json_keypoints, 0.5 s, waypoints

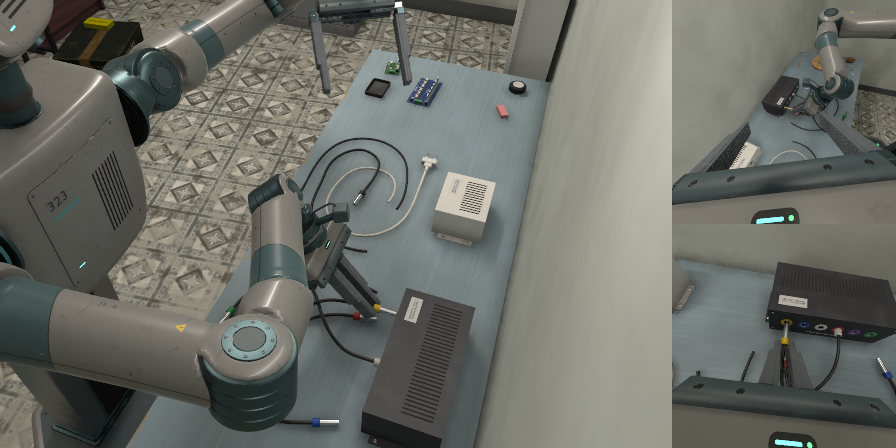R 548 114 838, 63 0 -78, 0 -100 0, 13. L 453 351 1130, 41 -68 -60, -85 -52 0, 128. Base. Camera 701 -464 1684, -24 64 -73, 94 35 0
{"right": {"points": [472.0, 113.6, 931.5, 547.6, 129.8, 838.3, 547.6, 97.3, 838.3]}, "left": {"points": [403.2, 432.6, 1201.8, 389.9, 312.0, 1129.9, 516.1, 389.4, 1129.2]}, "base": [0.0, 0.0, 0.000]}

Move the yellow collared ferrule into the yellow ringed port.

{"right": {"points": [480.0, 113.4, 931.4, 555.6, 123.3, 838.1, 555.6, 103.3, 838.2]}, "left": {"points": [403.2, 432.4, 1201.9, 389.9, 311.9, 1129.9, 516.1, 389.2, 1129.3]}, "base": [0.1, 0.0, 0.000]}
